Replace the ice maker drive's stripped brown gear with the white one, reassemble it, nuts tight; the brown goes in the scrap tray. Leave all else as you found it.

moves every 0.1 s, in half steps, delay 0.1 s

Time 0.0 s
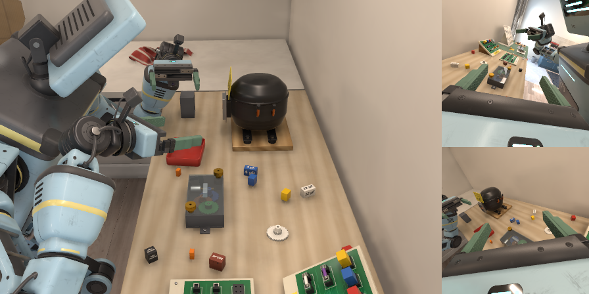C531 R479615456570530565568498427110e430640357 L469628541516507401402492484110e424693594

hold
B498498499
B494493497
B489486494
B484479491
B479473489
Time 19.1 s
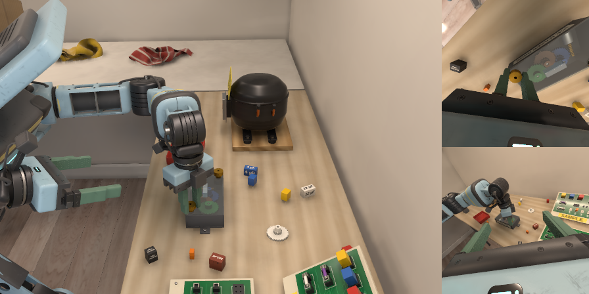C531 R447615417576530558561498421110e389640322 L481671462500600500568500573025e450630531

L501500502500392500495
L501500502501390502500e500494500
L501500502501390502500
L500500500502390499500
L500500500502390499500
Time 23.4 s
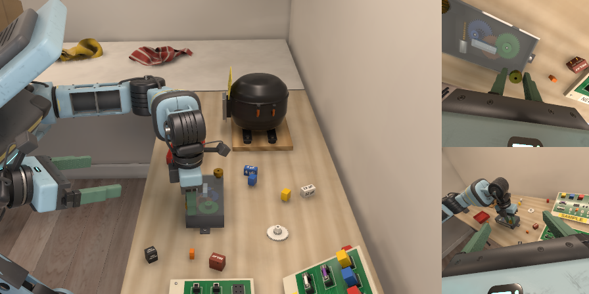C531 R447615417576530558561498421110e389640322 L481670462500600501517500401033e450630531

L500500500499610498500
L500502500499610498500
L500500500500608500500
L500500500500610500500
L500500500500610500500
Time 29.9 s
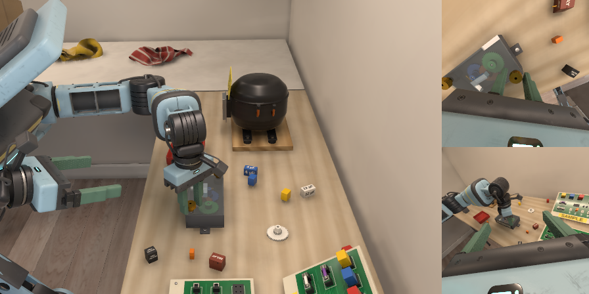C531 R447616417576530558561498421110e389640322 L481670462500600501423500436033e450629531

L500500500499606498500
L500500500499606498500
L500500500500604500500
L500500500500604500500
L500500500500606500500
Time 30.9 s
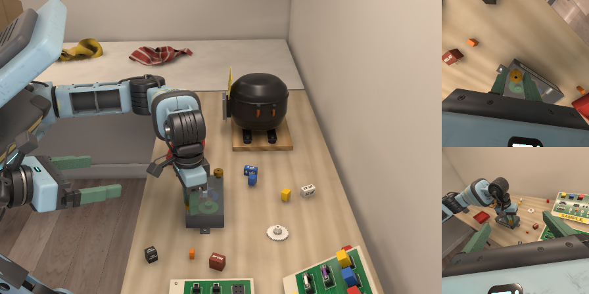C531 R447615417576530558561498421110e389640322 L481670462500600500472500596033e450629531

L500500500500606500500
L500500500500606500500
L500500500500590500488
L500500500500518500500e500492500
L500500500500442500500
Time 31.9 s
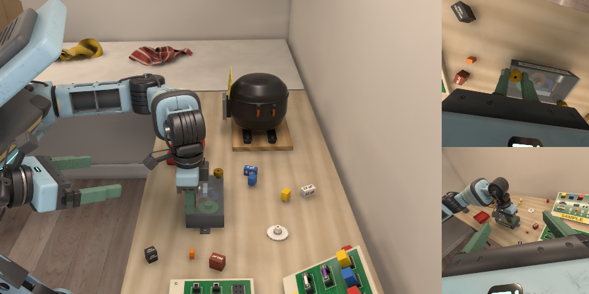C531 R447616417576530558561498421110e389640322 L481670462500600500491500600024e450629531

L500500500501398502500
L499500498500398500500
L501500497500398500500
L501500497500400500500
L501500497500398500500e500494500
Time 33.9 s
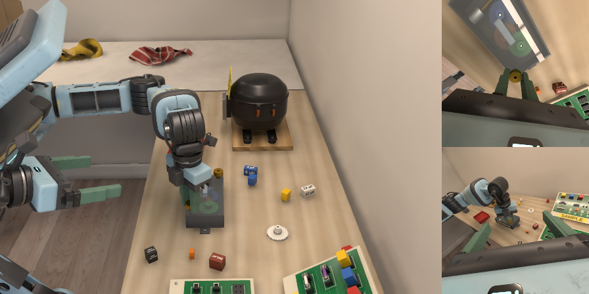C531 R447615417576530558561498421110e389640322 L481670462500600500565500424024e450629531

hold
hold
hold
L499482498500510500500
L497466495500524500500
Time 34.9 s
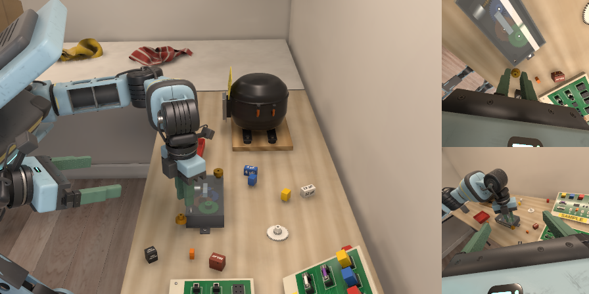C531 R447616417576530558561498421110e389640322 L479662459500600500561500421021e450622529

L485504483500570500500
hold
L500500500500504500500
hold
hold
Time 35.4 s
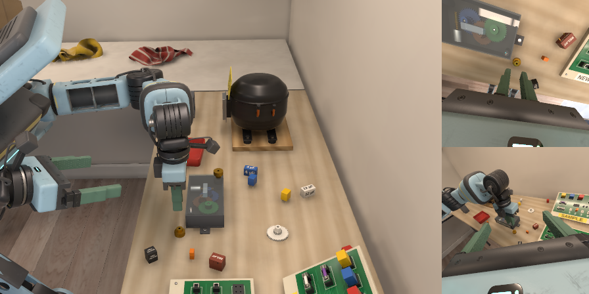C531 R447615417576530558561498421110e388640322 L475662454500600500505500400021e451623526

L500502500500500491515
L502504499502498481500
L502506499503496471500
L502508499503498462500
L502508499503498458500
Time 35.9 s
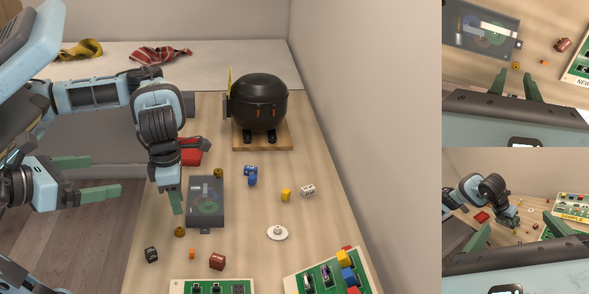C531 R447615417576530558561498421110e388640322 L475663454513599502506501400036e450622527

L501508497503496458500
L501506497503496458500
L501506497503498456500
L502508499503498458500
L502510499503498461500
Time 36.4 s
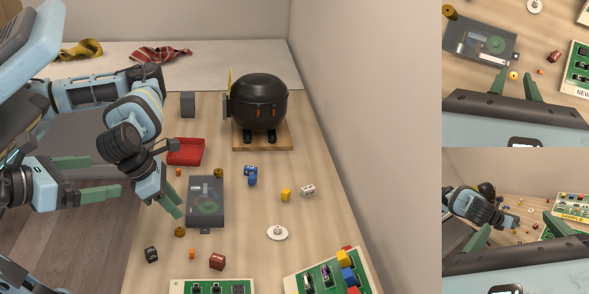C531 R447615417576530558561498421110e388640322 L475665454554584506509501400036e450620528

L499514498501498466500
L499516498500498473500
L499520498501498484500
L500522500503500492500
L501514502501500497500
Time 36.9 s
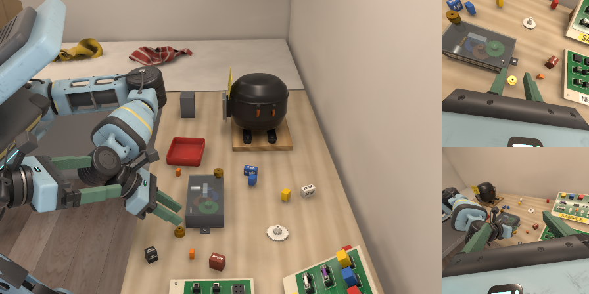C531 R447615417576530558561498421110e388640322 L475669453573568508511500401036e451622524

Le499494498
hold
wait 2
L500500500
hold
hold
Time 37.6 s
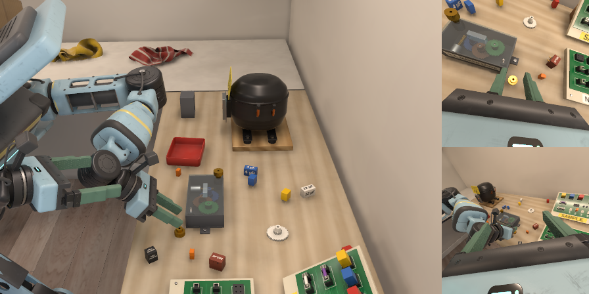C531 R447616417576530558561498421110e388640322 L476671454574567508511500401036e451622524

L500516500
L502530499
L504536498
L502536499
L500532500
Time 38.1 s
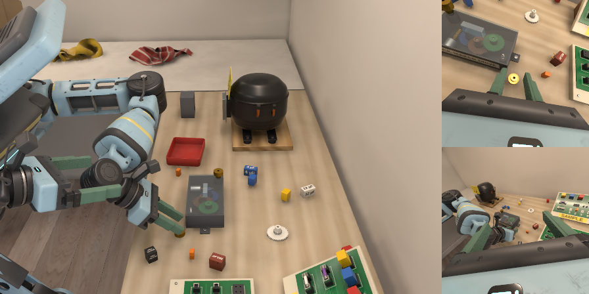C531 R447616417576530558561498421110e388640322 L476677453574567508511500401036e451625523

L500522500
L502510499
L500504500
hold
L500500500500500500481
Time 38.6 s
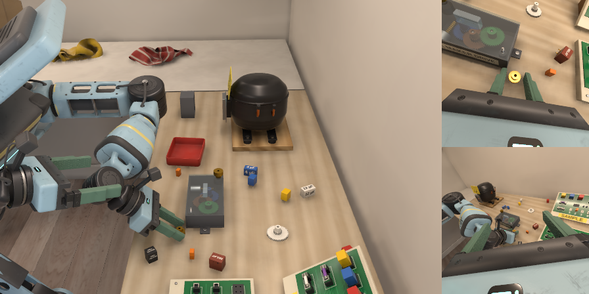C531 R447615417576530558561498421110e388640322 L476681453574567508511500401036e451628523

hold
hold
hold
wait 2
L500480500501500502490
L499462498500500509500
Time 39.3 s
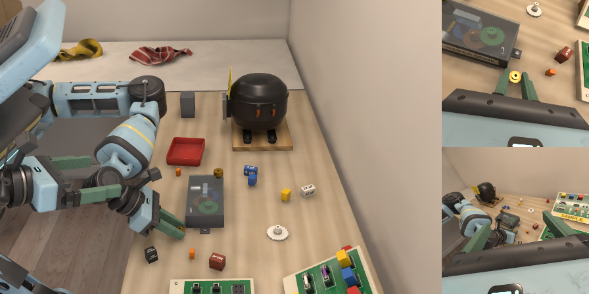C531 R447616417576530558561498421110e388640322 L476681453574567508511500401024e451628523

L498466496500500522500
L497484495498500537500
L497494495498502546500e499494512
L496500493499502547500
L494500492499502547500
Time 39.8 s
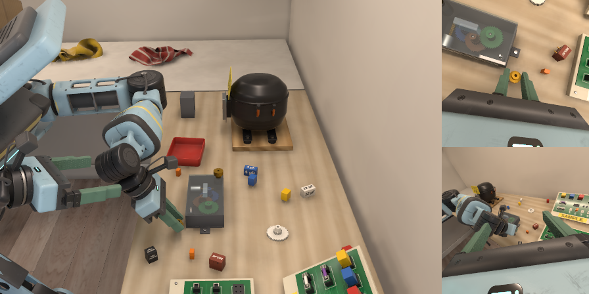C531 R447616417576530558561498421110e388640322 L476675452550586507510503401024e451625525

L494500492497502547500
L494502492497502547500
L494502492498502548500
L494500492498502546500
L494500492497502547500
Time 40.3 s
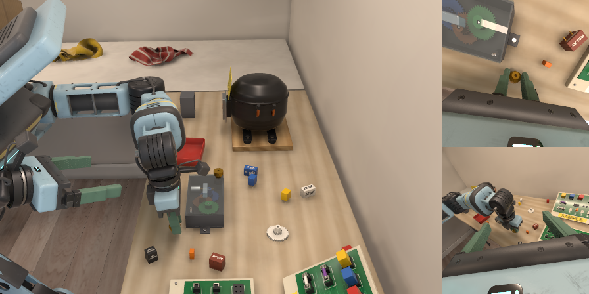C531 R447615417576530558561498421110e389640322 L474675450507600504507504400024e451627523

L493500495497502547500
L493500495497502547500
L494500492497502547500e500498455
L494500492497502547500e499490449
L496500493497502547500e493496445
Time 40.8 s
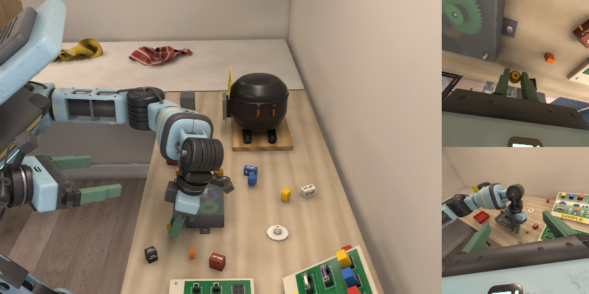C531 R447615417576530558561498421110e389640322 L472675448464593501503503400024e451631514

L495504494497502544500e491506437
L497510495498502537500e488512432
L498518496498500528500e486514437
L499524498497500517500e490516458
L500526500
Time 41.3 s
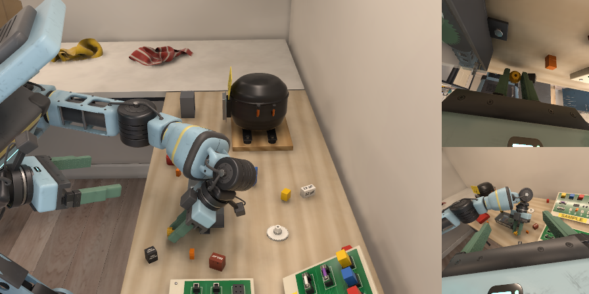C531 R447615417576529558561498421110e388640322 L471677446434575499501500400024e448632497

L500518500
hold
hold
hold
L500502500
L500504500
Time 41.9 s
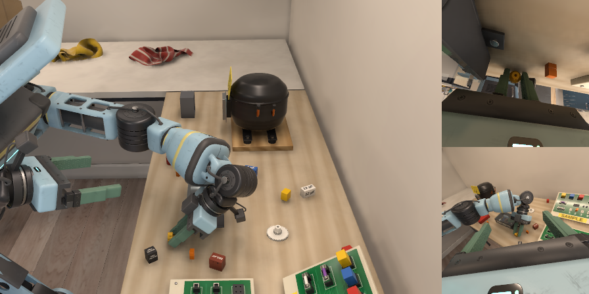C531 R447615417576530558561498421110e388640322 L471681446433575499501500400024e447634495

L500504500
L500504500
L500504500
L500506500
L500500500
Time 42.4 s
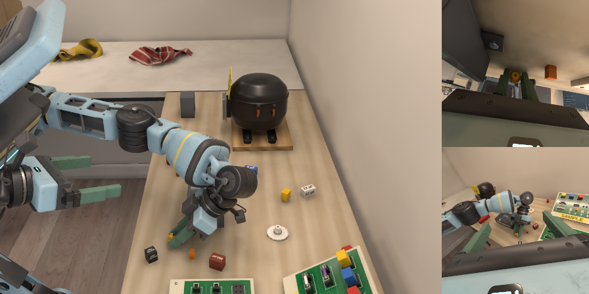C531 R447615417576530558561498421110e388640322 L471681446433574499501500400024e447635495

hold
hold
hold
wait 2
L500500500500500500516
hold
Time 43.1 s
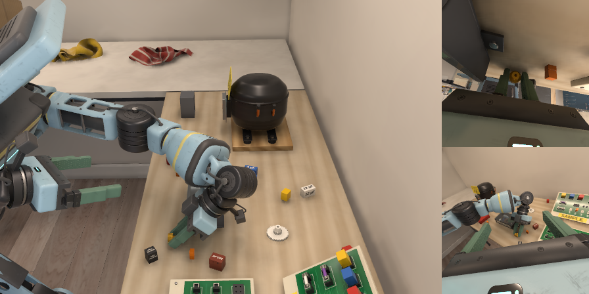C531 R447615417576530558561498421110e388640322 L471681446433575499501500400025e447635495

hold
hold
hold
L500492500501500493500
L500482500500500482500
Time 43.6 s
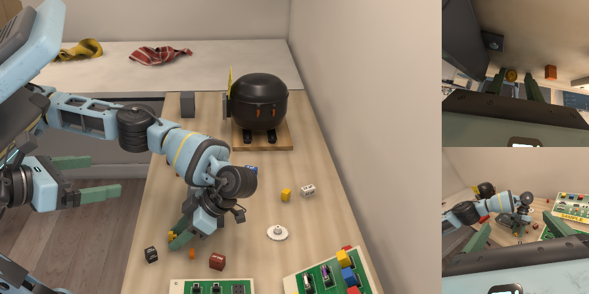C531 R447615417576530558561498421110e388640322 L471681446434575499501500400040e447635495

L501484502500500469500
L499494503502500459500
L498498501499500453500
L499500498498500452500
L499500498500500451500
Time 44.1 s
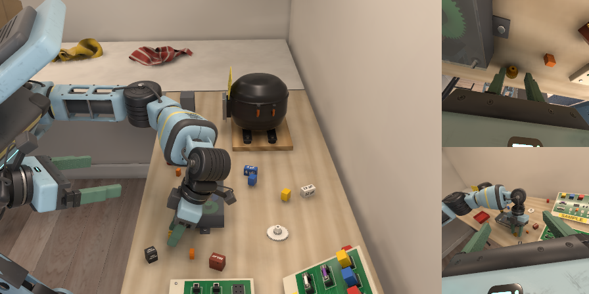C531 R447615417576529558561498421110e388640322 L471679447464593500501500400040e451626511

L500500500500500451500
L500498500500500451500
L500498500500500451500
L500496500502500450500
L500496500502500450500
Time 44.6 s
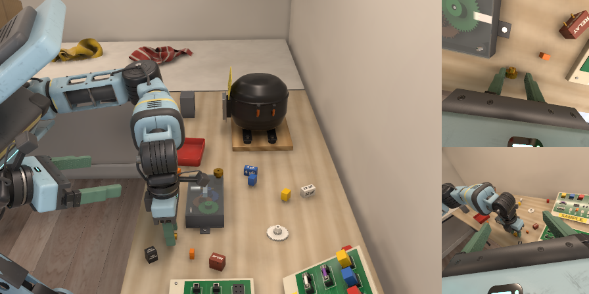C531 R447615417576529558561498421110e388640322 L471679446506600500501500400040e450616521

L500494500500502451500
L500494500500502451500
L501492502500500451500e493470481
L500492500500500451500
L500492500501500457500
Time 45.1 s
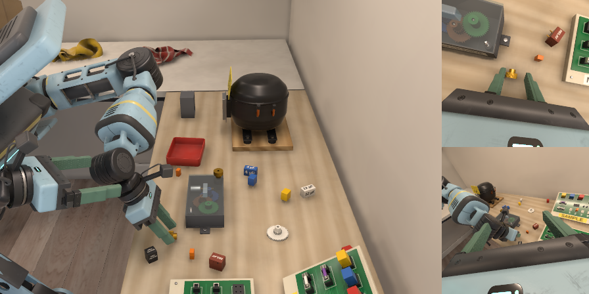C531 R447616417576530558561498421110e388640322 L471677447555583500500500400040e448608520

L500492500502498463500
L498494501501498470500
L497494499499500480500
L500496500499500489500
hold
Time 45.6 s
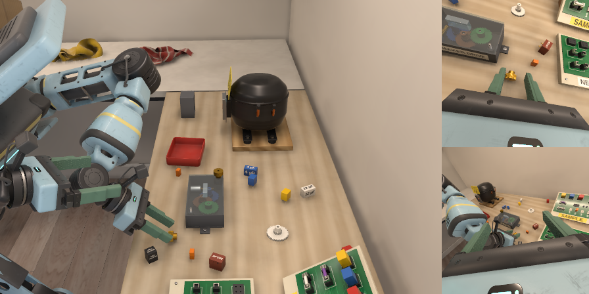C531 R447615417576530558561498421110e388640322 L471675446576565500501500400040e448606513

hold
hold
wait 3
L504514507
L505528513
L503530510e503514496
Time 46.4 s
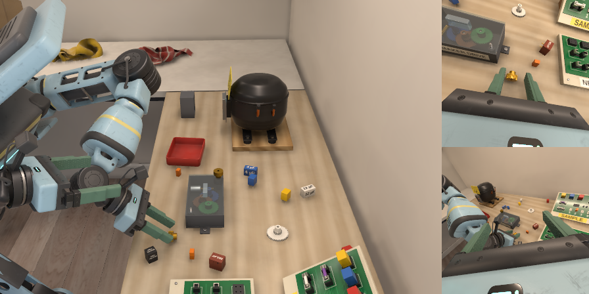C531 R447615417576529558561498421110e388640322 L471677447576565501501500400040e448607513

L502524504
L500514500
hold
hold
L500500500503500501477
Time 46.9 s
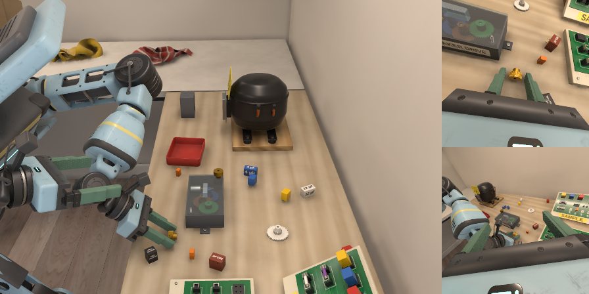C531 R447616417576530558561498421110e388640322 L472681448576564501501500400040e449609513

hold
L500500500500500500500
L500500500
hold
hold
L500476500
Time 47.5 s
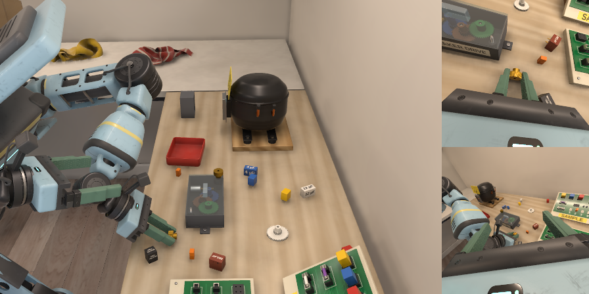C531 R447615417576530558561498421110e388640322 L472681448576565501501501400024e449609513

L500454500503504501490
L500446500519516502500
L500456500537530502500e482444500
L499472498556548505500e478444488
L500492500571560507500e480454483
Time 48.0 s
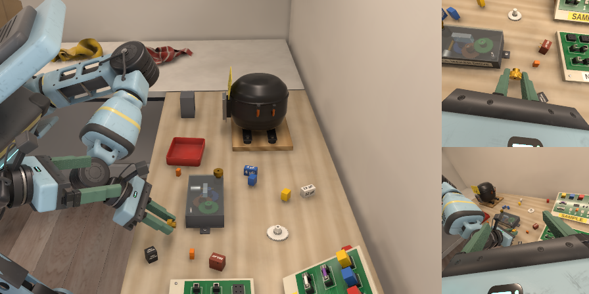C531 R447616417576530558561498421110e388640322 L471671448576565501489515402024e446601514

L500500500578566508500
L500502500579568510500
L498500501577570510500
L499500503575570511500e479466481
L498500501575570511500
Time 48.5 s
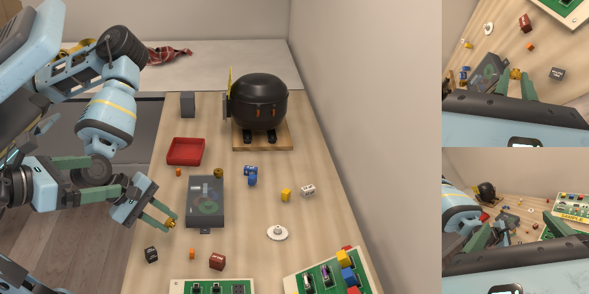C531 R447616417576530558561498421110e388640322 L471670448572570505439566457024e441590509

L498500501575572511500
L498502501574574514500
L500502500573574515500
L500500500570574514500
L498502501568574515500e503506501
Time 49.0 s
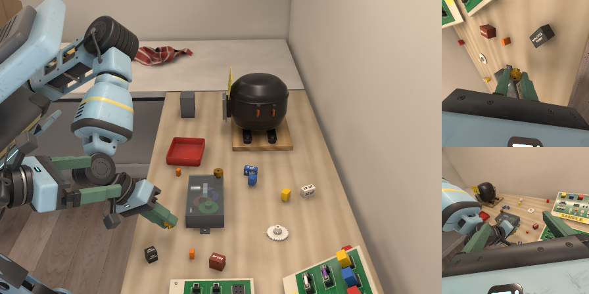C531 R447616417576530558561498421110e388640322 L471670448567573509433555550024e436583505

L497500499566574516500e526538520
L500504500566572516500e530542523
L501522502546550511500e524542508
L500542500523526506500e524548499
L500544500508510503500e519540497
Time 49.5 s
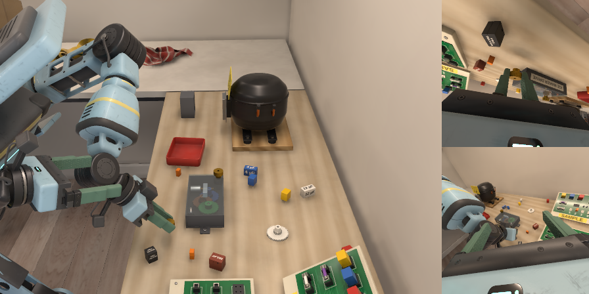C531 R447615417576530558561498421110e388640322 L471673448563577512477504597024e441591507

L500536500e511526495
L498520501
hold
hold
L500502500
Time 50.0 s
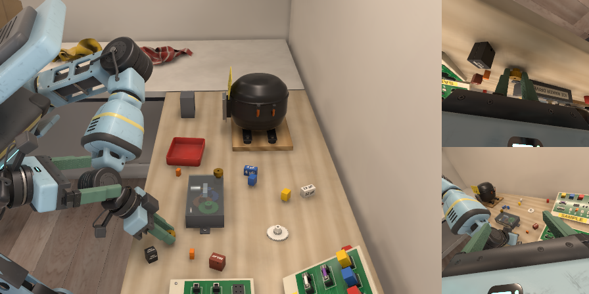C531 R447615417576530558561498421110e388640322 L471680449563577512482500598024e444597507

hold
L499504498
L499504498
L500500500
hold
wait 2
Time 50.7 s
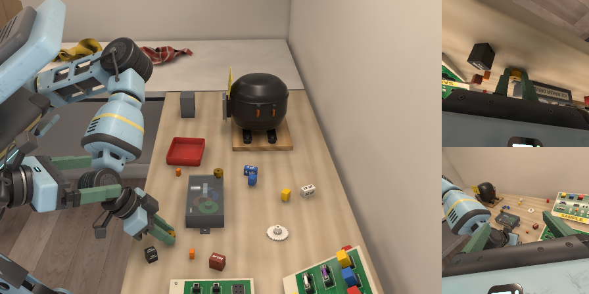C531 R447615417576530558561498421110e388640322 L471681448563577512481500598024e444597506

hold
hold
L500500500500500500518
hold
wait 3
L500486500
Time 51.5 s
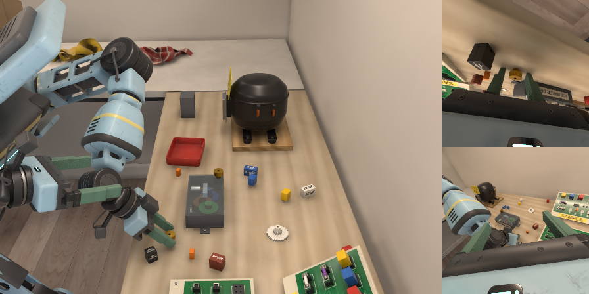C531 R447615417576530558561498421110e388640322 L471681448563577512481500598042e444597506

L500464500
L500436500
L500414500
L507406510496498502500e489470546
L518416527491492509500e498488566
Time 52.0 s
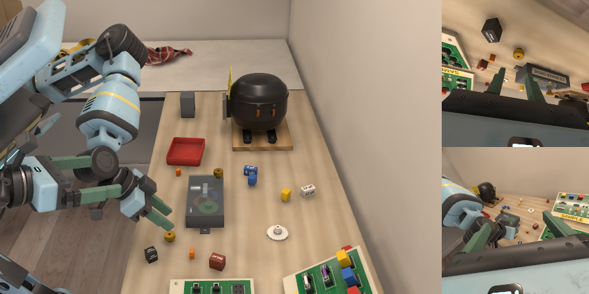C531 R447615417576529558561498421110e388640322 L470665448563577511482500598042e441590510

L532442551485482519500e500500585
L543474572480474526500
L549496583477470530500
L550504587478468531500
L548504586480466532500
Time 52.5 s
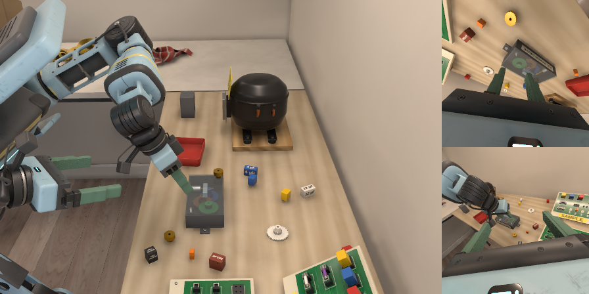C531 R447615417576530558561498421110e388640322 L481655466542590508460511591042e441592533

L548502586483466533500
L548502586485466532500
L549502583488464533500e498522528
L543506572492468529500
L533516557494476523500
